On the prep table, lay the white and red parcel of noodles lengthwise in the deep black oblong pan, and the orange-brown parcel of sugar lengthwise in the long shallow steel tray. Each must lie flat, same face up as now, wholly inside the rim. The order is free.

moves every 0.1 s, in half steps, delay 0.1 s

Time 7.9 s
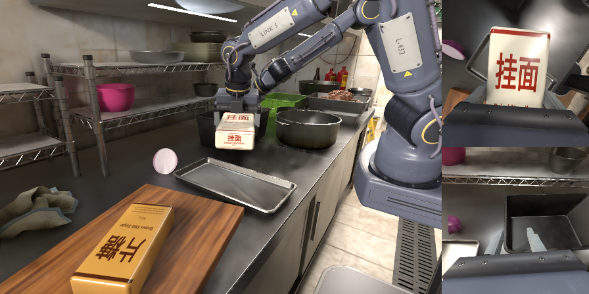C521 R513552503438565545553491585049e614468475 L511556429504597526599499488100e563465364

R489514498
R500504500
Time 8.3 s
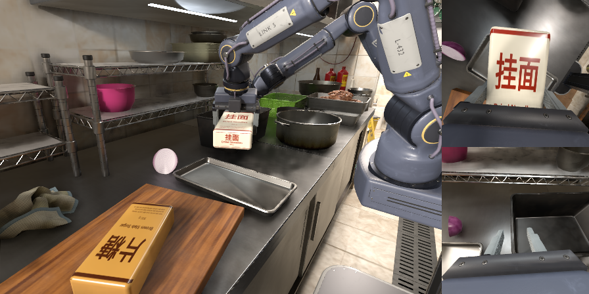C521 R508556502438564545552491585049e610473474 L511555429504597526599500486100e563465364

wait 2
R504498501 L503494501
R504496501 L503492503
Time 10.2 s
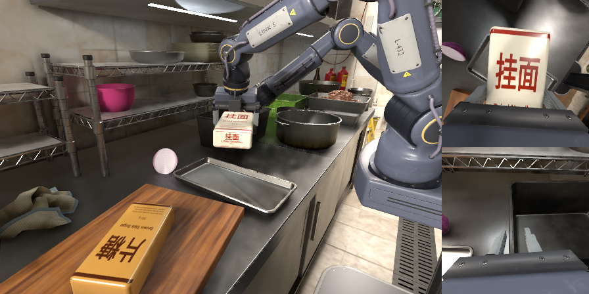C521 R503572506438564545552491585038e601484472 L511555429504597526599500486100e563465364

hold
hold
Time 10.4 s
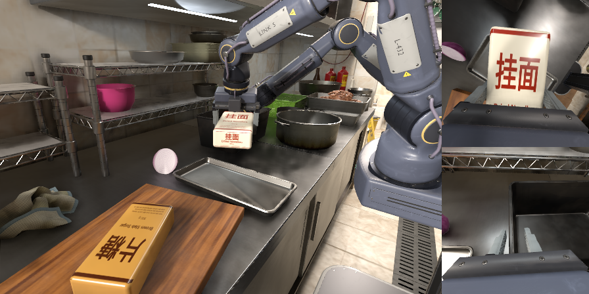C521 R502572506438564545552491585038e601484472 L511555429504597526599500486100e563465364

hold
hold
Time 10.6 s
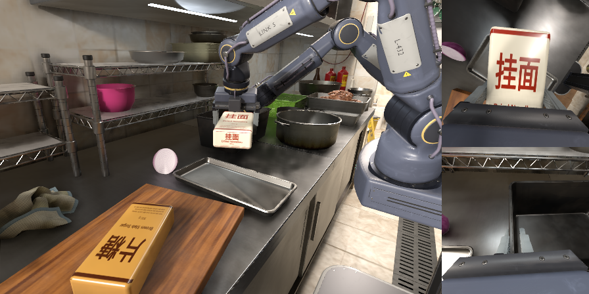C521 R502572506438564545552491585010e601484472 L511555429504597526599500486100e563465364

hold
hold
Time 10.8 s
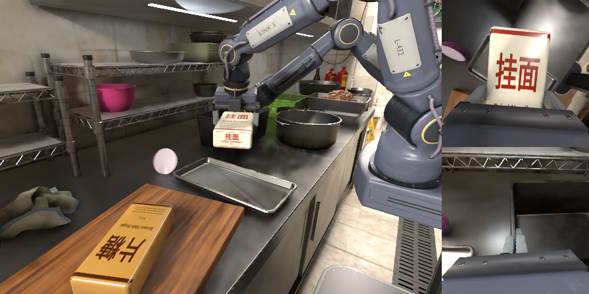C521 R502572505438564545552492585003e601484472 L511555429504597526599500486100e563465364

hold
R512500491500496500500
R520500478500492500500
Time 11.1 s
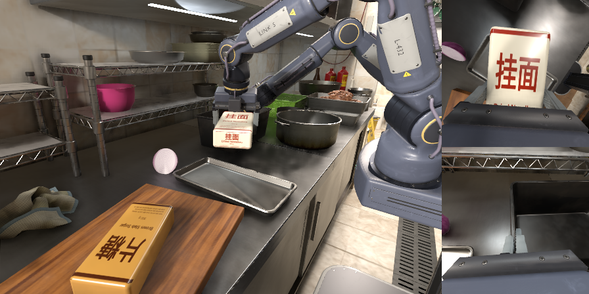C521 R502572506438564545553492585003e601484472 L511555429504597526599500486100e563465364

R529500462500486500500
R536500448500482500500
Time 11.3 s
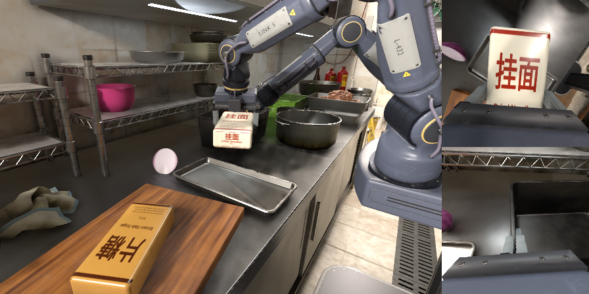C521 R505572503436564542549492587003e602482470 L511555429504597526599500486100e563465364

R546500440502480499500e517478470
R554500438502478499500e521474518 L504494501
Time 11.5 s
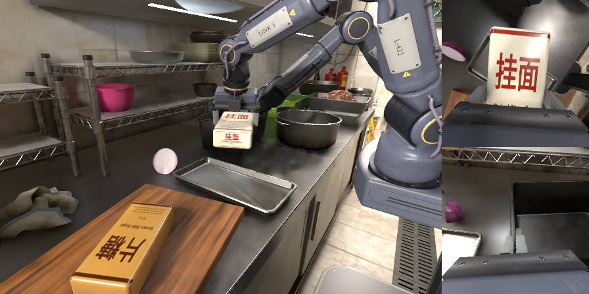C521 R508572497433564537542492591003e604480465 L511555429504597526599500486100e563465364

R558500438500476500500e525472551 L506494517
R561500439500474500500e523478551 L510494539
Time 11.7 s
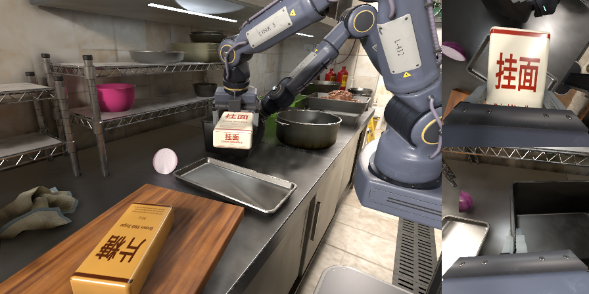C521 R514572489430564530533492594003e607476467 L511555430504597526599500487100e563465364

R554500444500476500500e517484541 L513494564
R547500449500480500500e512490532 L517494587e455524546
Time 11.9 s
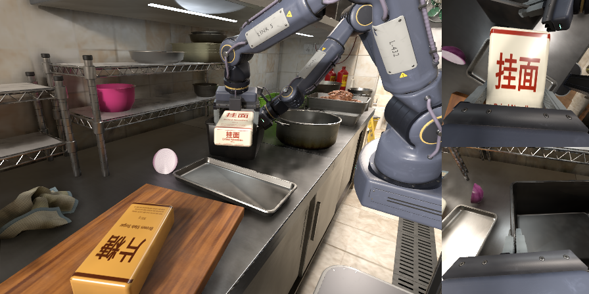C521 R520572483427564524524492597003e611472472 L512555435504597526599499487100e561466366

R536500464500486500500e506498523 L520494601
R527500475500488500500e504502516 L521494605
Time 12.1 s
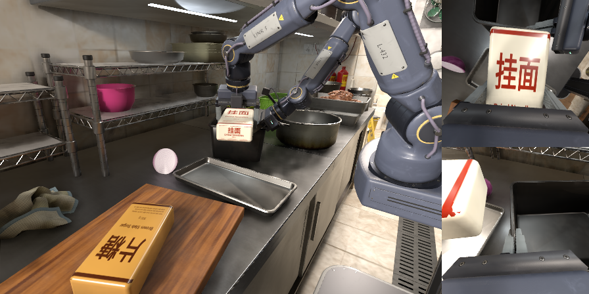C521 R524572479426564520519492598003e613470476 L513555443504597525599499487100e558467370

R517500487e499504509 L521492605
L520494606
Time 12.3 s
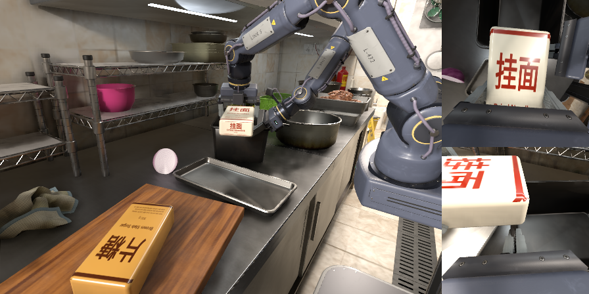C521 R527572475425564516514492599003e614469478 L515555457504597525599499487100e554470377

R502500499 L520494608
L520494606
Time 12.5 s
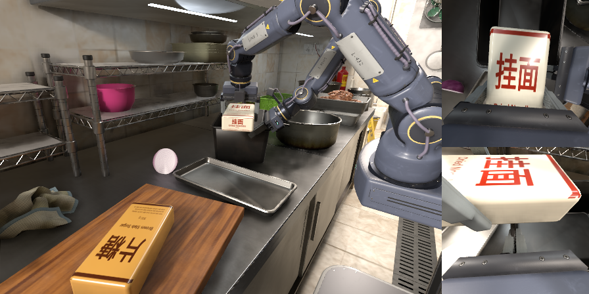C521 R527572475425564516514492599003e614469478 L517555469504597525599499487100e551472385

L520494608
L521494603
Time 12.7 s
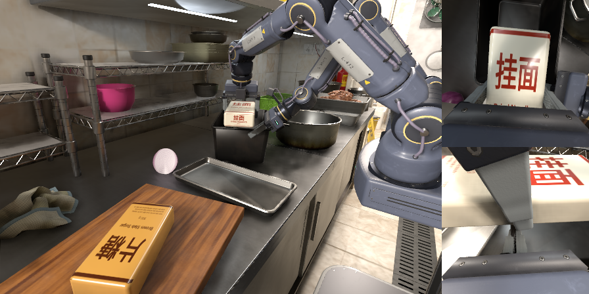C521 R527572475425564516514492599003e614469478 L519555481504597525599499487100e549475394

L522494607
L519494604
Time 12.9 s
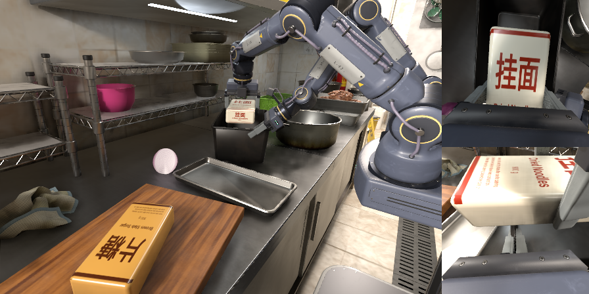C521 R527572475425564516514492599003e614469478 L520555490504597525599499486100e548478404

L520498606
L519506599
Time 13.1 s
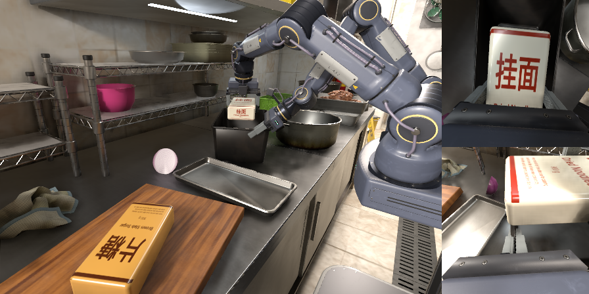C521 R527572475425564516514492599003e614469478 L522555505504597525599499486100e549483415

L517536581
L511570553
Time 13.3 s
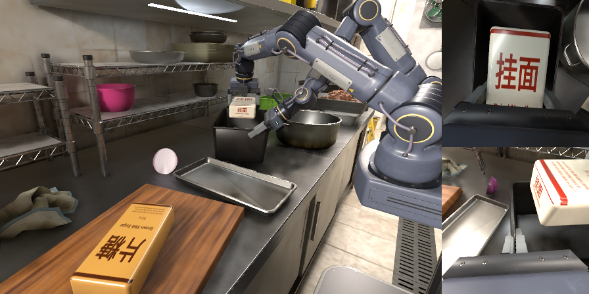C521 R527572475425564516514492599003e614469478 L524556513504597525599499486100e551488425

L504592524
L501598504
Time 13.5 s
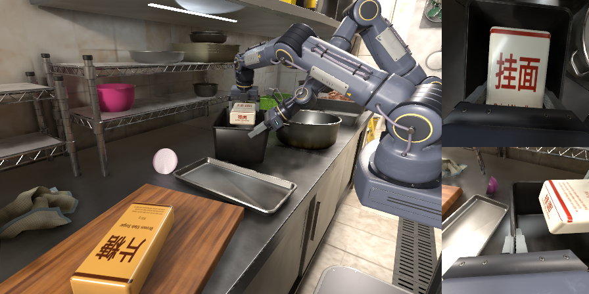C521 R527572475425564516514492599003e614469478 L525567521504597525599499486100e552495432

L502600495
L502596495e482568515
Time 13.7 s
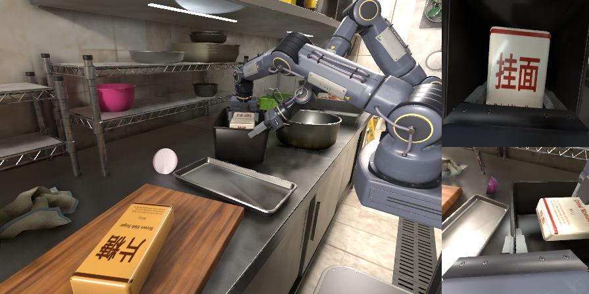C521 R527572475425564516514492599003e614469478 L525579521504597526599499486100e550500434

L502580495e486564514
L502560493e493550515
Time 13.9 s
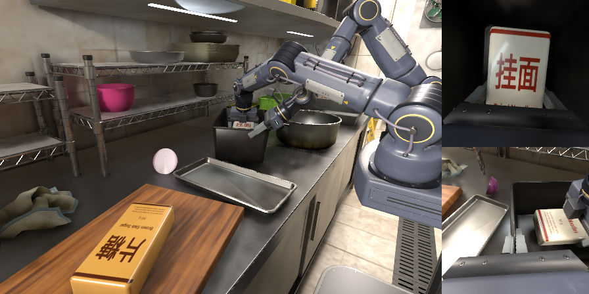C521 R527572475425564516514492599003e614469478 L525590521504597525599500486100e549505435

L502536495
L503522497
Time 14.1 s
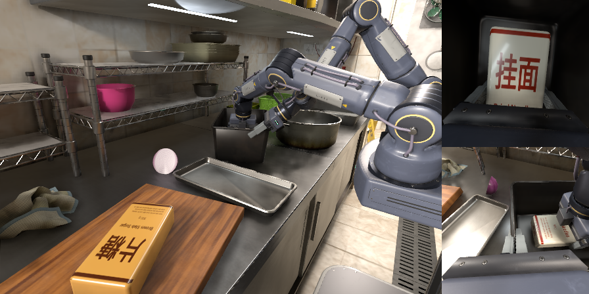C521 R527572475425564516514492599003e614469478 L525596521504597526599500486100e548510436

L503508497
hold
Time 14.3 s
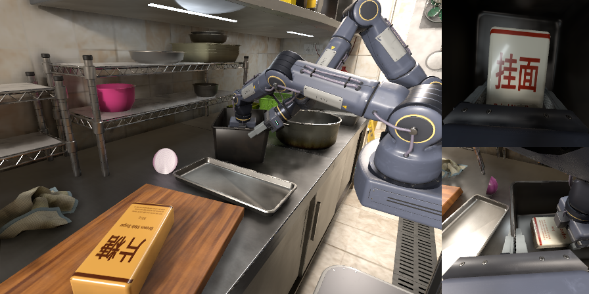C521 R527572475425564516514492599003e614469478 L525598521503597526599500487100e548512436

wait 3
L503494497500500500500
hold
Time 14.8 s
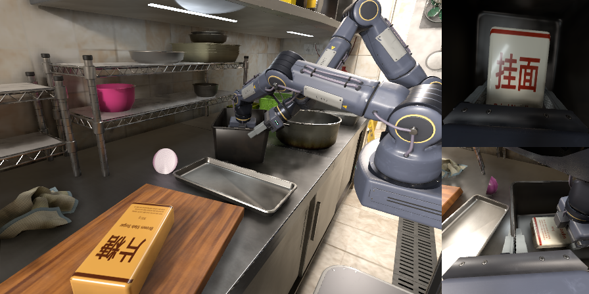C521 R527572475425564516514492599003e614469478 L525598521504597526599500486100e548511436

hold
hold
L503494497
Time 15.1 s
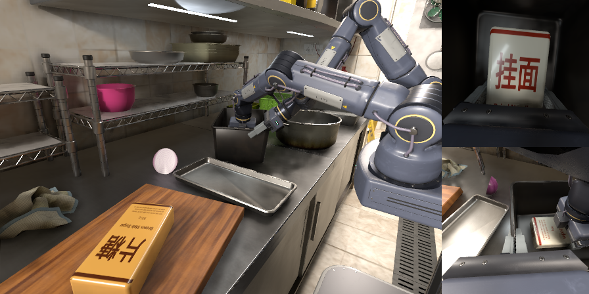C521 R527572475425564516514492599003e614469478 L525598521504597526599500486100e548511436

hold
hold
hold
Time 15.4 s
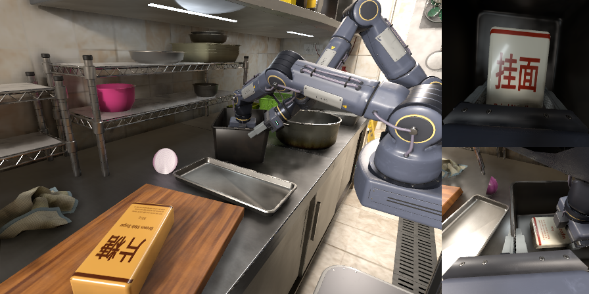C521 R527572475425564516514492599003e614469478 L525598521504597526599500486100e548511436

L504500499500500500510
hold
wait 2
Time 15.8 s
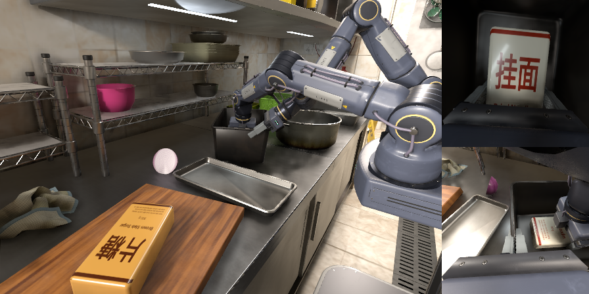C521 R527572475425564516514492599003e614469478 L525598521503597526599500486100e548511436

hold
hold
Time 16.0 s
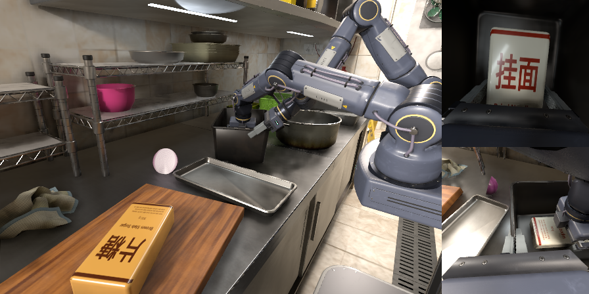C521 R527572475425564516514492599003e614469478 L525598521504597526599500486110e548511436

L504498499
L504484499
L503462497
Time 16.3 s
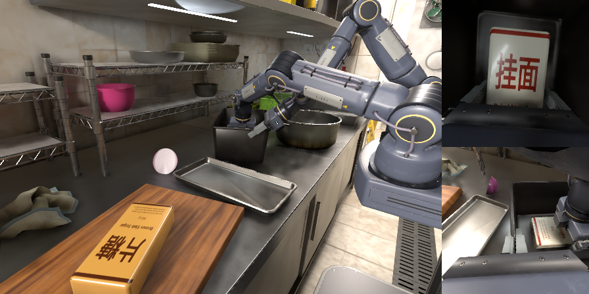C521 R527572475425564516514492599003e614469478 L525598521504597526599500486110e548511436

L504434492
L503408490
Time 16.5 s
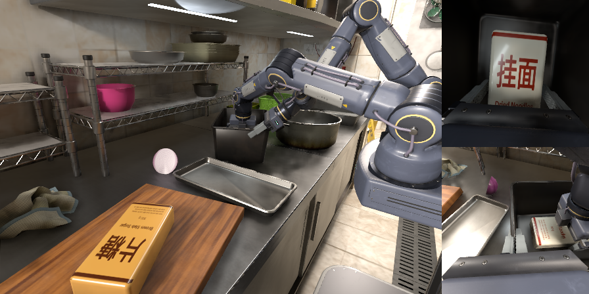C521 R527572475425564516514492599003e614469478 L525596521504597526599500486110e548509435

L503396490
L500392489
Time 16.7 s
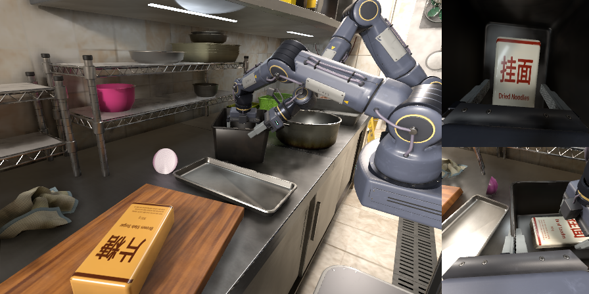C521 R527572475425564516514492599003e614469478 L525585520504597526599500486110e548503433

L501394485
L498398477
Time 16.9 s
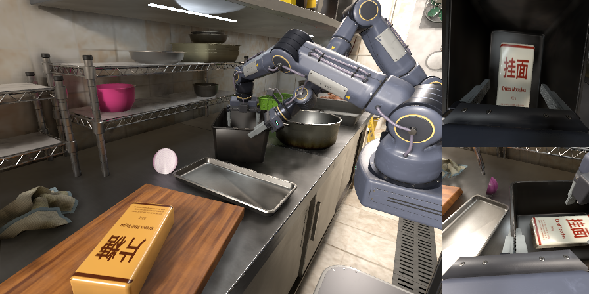C521 R527572475425564516514492599003e614469478 L525573519504597526599500486110e550497431

L485428448496500501500
R503500501 L474458416494500500500
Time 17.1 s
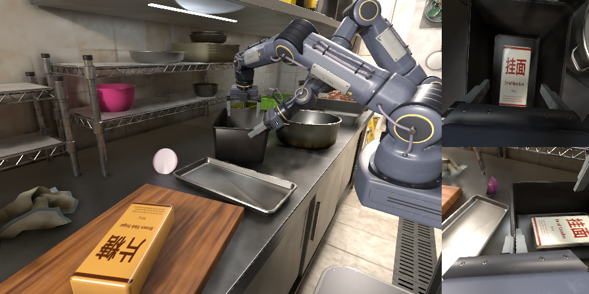C521 R527572475425564516514492599003e614469478 L524564517503597526599500486110e551491428

R495500508500502500500 L465486400494500500500
R485500518500508500500 L465500400494500500500e476488434
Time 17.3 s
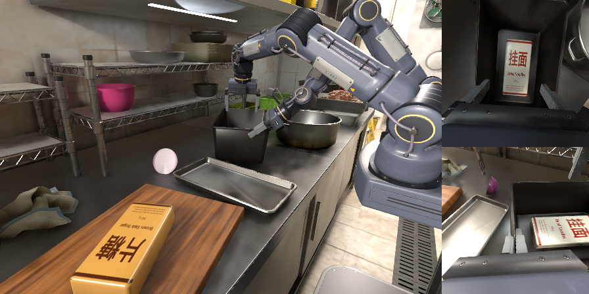C521 R527572475425564516514492599003e614469478 L521556507503597524599500487110e550486421

R473500536500514500500 L463504394494500500500e478492434
R464500547500518500500 L465504398494500500500e484492440
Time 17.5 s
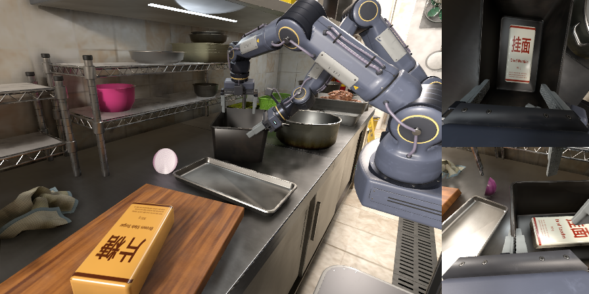C521 R525572477425564518516492598003e613470477 L517556496503598522599500487110e548483412

R458502560502524499500 L465504398492500501500
R455502568502528499500e463536439 L465504398492500501500
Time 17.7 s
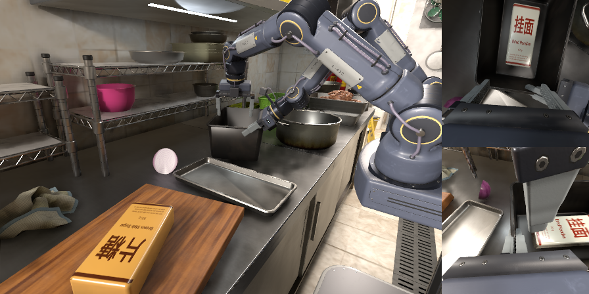C521 R522572480426564521520492598003e611471474 L513556487503598520599500487110e547481404

R451500575500530500500e460546442 L467508393492500501500
R450500584500530500500e457552471 L468506388490502502500
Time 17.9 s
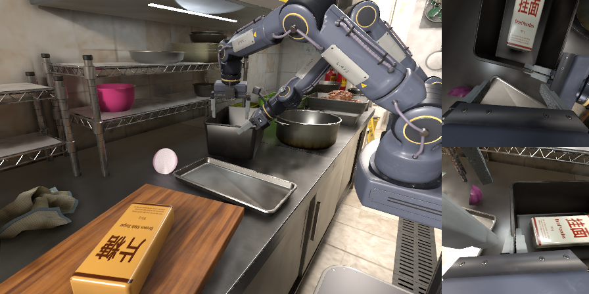C521 R515572487429564528530492595003e609474468 L508556474502598518599500488106e547479397

R454500606498534501500 L478512370483506495500
R467506578500526500500 L470504390491508499500
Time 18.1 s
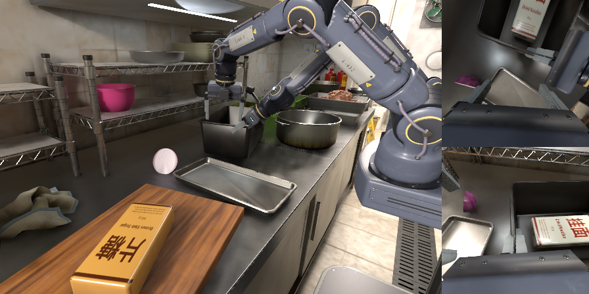C521 R509571493431564535539491592003e605478463 L503557462500599516600501490110e547477390

R480500539502516499500 L469502397492506501500
R488500530500510500536 L466502395492502501500
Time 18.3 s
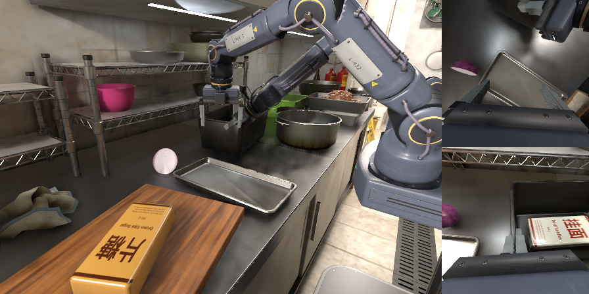C521 R505572501435564540546492588002e602482468 L500557453501599513599500489110e548475384

R497500516500504500500 L465502398494500500500
L465502398494500500500
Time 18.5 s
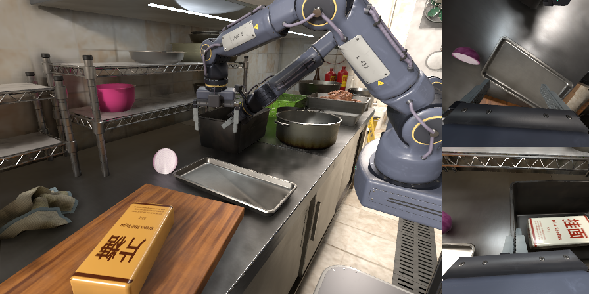C521 R503572504437564544551492586003e601484471 L496558441501599511599501487110e549475379

L464502396492500501500
L463502399492500501500
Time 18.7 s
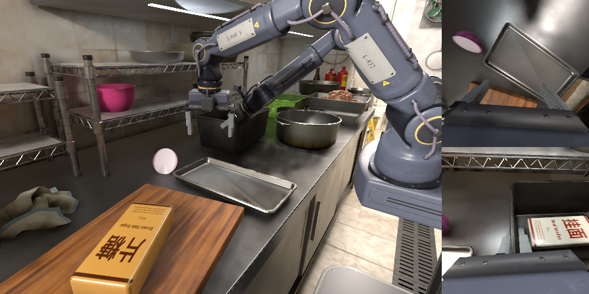C521 R503572506438564545552491585021e601484471 L491558427501600508599500487110e550474374

L463504394494500500500
R504500501 L463504394494500502500
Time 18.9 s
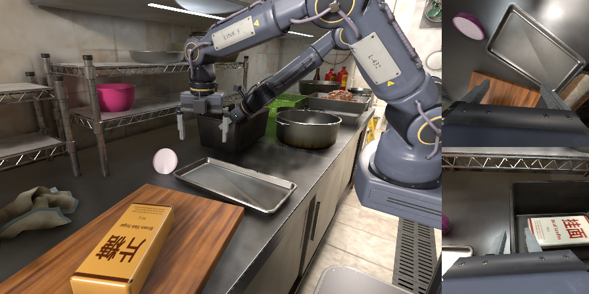C521 R503572506438564545552491585038e601484471 L487558416501600505599500487110e550475371

R504500501 L464502396492500503500e484526474
L465502398492500501500
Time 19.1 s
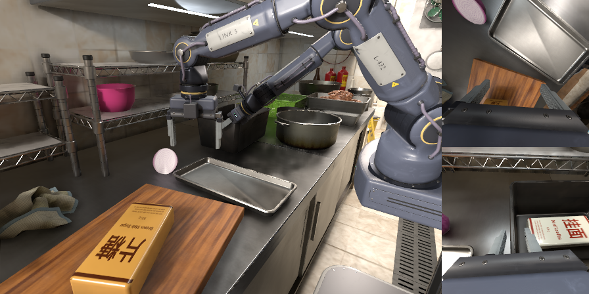C521 R503572506438564545552491585038e601484471 L482559404500600503599500487110e550476367

L464504396494500500500
L465502398494500502500
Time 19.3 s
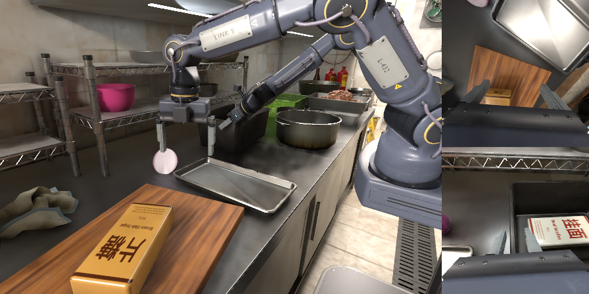C521 R503572506438564545552491585038e601484471 L478559392500600500599500487110e550478364

L465502398492500503500
L466504395492498501500
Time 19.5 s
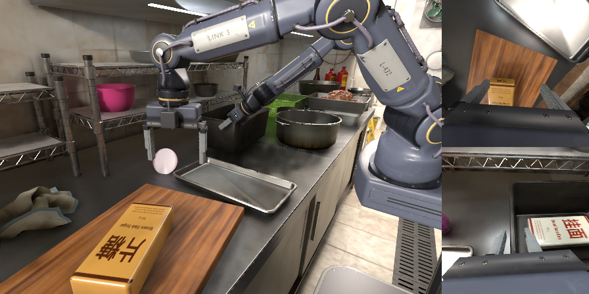C521 R503572506438564544552491585038e601484471 L474559381500600498599500487110e549480361

L464506396494498500500
L464512402494500502500
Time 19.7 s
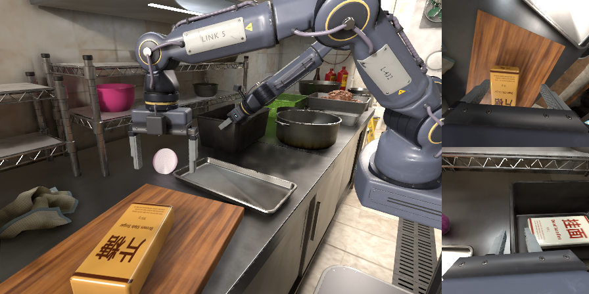C521 R503572506438564544552491585038e601484471 L469560369500600495599499487110e547484359

L467532416494500502500
L471552438496500501500
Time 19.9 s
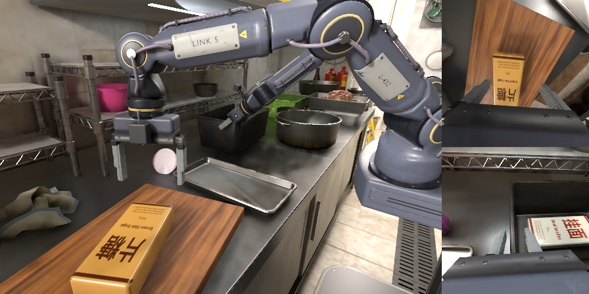C521 R503572506438564544552491585038e601484471 L465561358500600493599499487110e544489357

L479554465
L490546484
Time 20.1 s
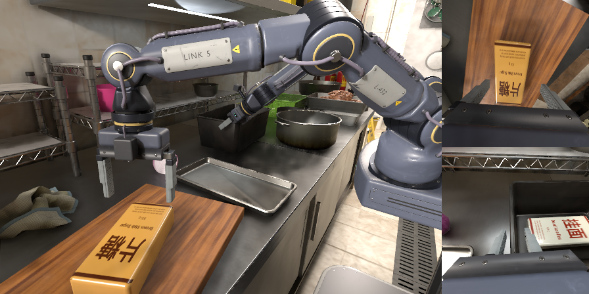C521 R503572506438564544552491585038e601484471 L461567351500600492599499487110e541495356

L499524496
L502506499499500503500
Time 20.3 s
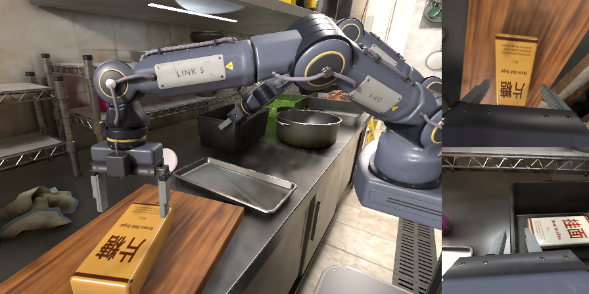C521 R502572506438564544552491585038e601484471 L459572349500600492599499487110e539500356

hold
hold
